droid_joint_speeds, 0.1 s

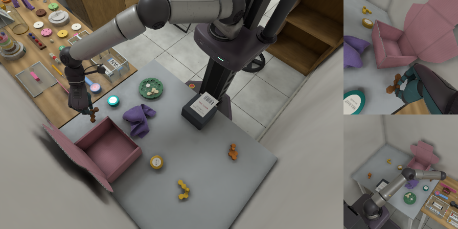R joints 12 73 -26 49 70 65 -103, 709 -148 67, 0 0 -100, 64 77 0, 3, tips 15 33 124, 16 57 125, 7 44 65, -10 42 57, -22 41 52. Torso joints 723. Base. Camera 723 353 823, -32 -30 -90, -74 67 4

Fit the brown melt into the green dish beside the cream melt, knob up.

[0.00, 0.00, 0.00, 0.00, 0.00, 0.00, 0.00, 1.00, 0.000, 0.000, 0.000, 0.000, 0.000, 0.000, 0.000, 0.000, 0.000, 0.000, 0.000, 0.000, 0.000, 0.000, 0.000, 0.000, 0.000, 0.000, 0.00]
